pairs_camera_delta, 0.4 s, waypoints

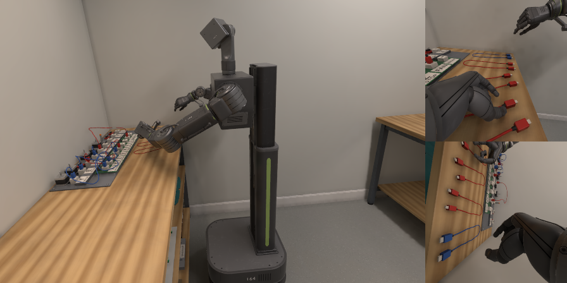R -235 -215 1698, -51 49 71, -75 16 -65, 17, tips 13 19 104, 13 60 105, 5 36 62, -8 34 55, -18 33 50. L -280 -9 1466, 66 52 54, 46 29 -84, 14, tips 13 -21 104, 13 -58 105, 6 -37 63, -8 -34 56, -18 -33 51. Base. Camera 526, -6 -93 -36

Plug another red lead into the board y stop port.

R: position x=+0 y=+0 z=+0 rotation rx=+0.6 ry=-0.4 rz=-0.5 grip=-1 thumb thumb_x=+0 thumb_y=+0 thumb_z=+0 index index_x=+0 index_y=+0 index_z=+0 middle middle_x=+0 middle_y=+0 middle_z=+0 ring ring_x=+0 ring_y=-1 ring_z=-1 little little_x=+1 little_y=+0 little_z=-1 | L: position x=+19 y=+14 z=+15 rotation rx=+0.1 ry=-0.4 rz=-0.1 grip=-1 thumb thumb_x=+0 thumb_y=-1 thumb_z=+0 index index_x=+0 index_y=+0 index_z=+0 middle middle_x=+0 middle_y=+0 middle_z=+1 ring ring_x=+0 ring_y=+0 ring_z=+0 little little_x=+0 little_y=+0 little_z=+0 | base forward=+0 left=+0 turn_left=+0.0
